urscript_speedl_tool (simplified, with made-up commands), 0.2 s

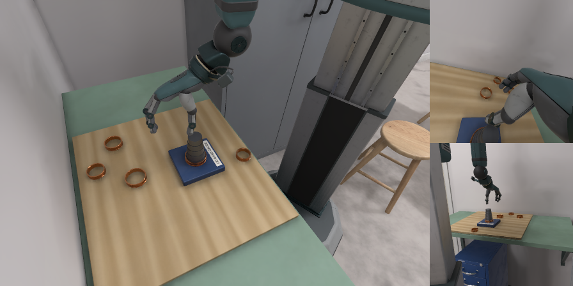R -90 401 418, -8 95 -29, -100 -7 3, 67, tips 15 5 125, 21 88 126, 4 88 126. Base. Camera 560, 2 73 68, 100 -2 0

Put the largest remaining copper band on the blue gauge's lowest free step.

speedl(in_tool([0.026, 0.168, 0.142, 0.02, -0.07, -0.11]), a=5)
rq_move(76)
set_thumb([0.000, 0.000, 0.000])
set_index([0.000, 0.000, 0.000])
set_middle([0.000, 0.000, 0.000])
set_base([0.000, 0.000, 0.00])
